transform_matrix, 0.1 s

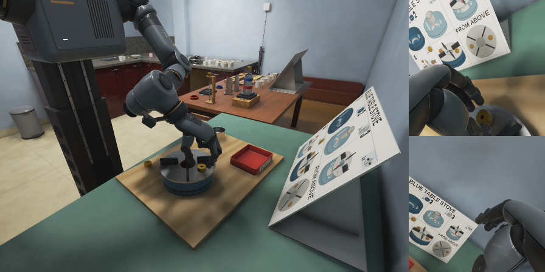R 598 68 557, 0 0 -100, 100 0 0, 96, tips 17 -13 122, 29 106 124, 6 107 125, -18 107 121. L 559 -18 102, 0 1 -100, -85 -52 0, 28, tips 17 -24 123, 25 -69 125, 6 -69 124, -13 -40 67. Camera 823 -385 424, -50 73 -47, 83 56 -1
right matrix: 0.000 1.000 0.000 0.598 1.000 0.000 0.001 0.068 0.001 0.000 -1.000 0.557; gripper: 0.096; thumb: 0.017 -0.013 0.122; index: 0.029 0.106 0.124; middle: 0.006 0.107 0.125; ring: -0.018 0.107 0.121
left matrix: 0.519 -0.855 -0.005 0.559 -0.854 -0.519 0.012 -0.018 -0.013 -0.002 -1.000 0.102; gripper: 0.028; thumb: 0.017 -0.024 0.123; index: 0.025 -0.069 0.125; middle: 0.006 -0.069 0.124; ring: -0.013 -0.040 0.067

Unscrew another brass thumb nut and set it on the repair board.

right matrix: 0.000 1.000 0.000 0.598 1.000 0.000 0.000 0.069 0.000 0.000 -1.000 0.558
left matrix: 0.083 -0.996 -0.007 0.558 -0.996 -0.083 0.012 -0.017 -0.013 0.006 -1.000 0.103; index: 0.026 -0.068 0.125
